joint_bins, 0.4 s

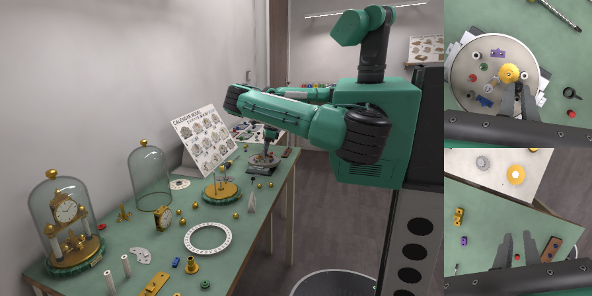R joints 59 77 -55 109 -95 97 -90, 499 -474 953, 0 0 -100, -86 -50 0, 18. L joints 100 -18 -107 84 -90 79 -58, 460 -228 914, 22 8 -97, 36 -93 0, 11. Torso joints 608. Base. Camera 110 935 1383, 42 -84 -34, -90 -42 -7

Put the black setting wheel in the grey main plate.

128 128 128 128 128 128 128 41 126 128 126 127 126 126 128 0 128 128 128 128
